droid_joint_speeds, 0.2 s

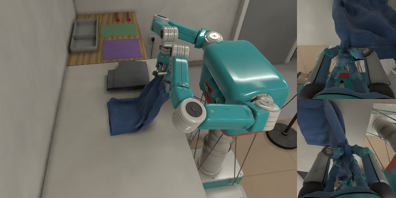R joints 92 52 -51 122 -76 100 135, 357 -124 247, 10 9 -99, -74 67 -2, 2, tips 0 -10 123, 11 0 123, 0 5 123, -13 0 122. L joints 101 30 -58 108 -80 98 59, 346 -4 244, 9 -10 -99, 73 -67 13, 0, tips 0 12 122, 11 0 123, 0 1 109, -3 0 127. Torso joints 363. Base. Camera 566 773 946, -11 -72 -69, -99 15 0

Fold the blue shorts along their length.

[0.22, 0.06, -0.25, -0.37, 0.04, -0.12, -0.36, 1.00, 0.000, 0.000, 0.000, 0.000, 0.000, 0.000, 0.000, 0.000, 0.000, 0.000, 0.000, 0.000, 0.02, 0.02, 0.02, -0.35, -0.01, 0.06, -0.35, 1.00, 0.000, 0.000, 0.000, 0.000, 0.000, 0.000, 0.000, 0.000, 0.000, 0.000, 0.000, 0.000, -0.007, 0.000, 0.000, 0.00]
